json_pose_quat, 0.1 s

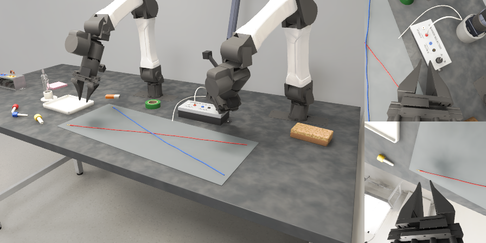R 398 -380 93, 37 -18 -91, -43 83 -34, 22. L 247 34 106, -38 -51 -77, -79 61 0, 18. Camera 1111 371 445, -81 -41 -42, -45 89 -2
{"right": {"position": [0.398, -0.380, 0.093], "rotation": [0.161, -0.252, 0.944, -0.139], "gripper": 0.022}, "left": {"position": [0.247, 0.034, 0.106], "rotation": [0.302, 0.415, -0.845, 0.151], "gripper": 0.018}}

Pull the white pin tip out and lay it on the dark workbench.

{"right": {"position": [0.411, -0.386, 0.082], "rotation": [0.081, -0.410, 0.889, -0.186]}, "left": {"position": [0.233, -0.001, 0.097], "rotation": [0.344, 0.342, -0.865, 0.131]}}
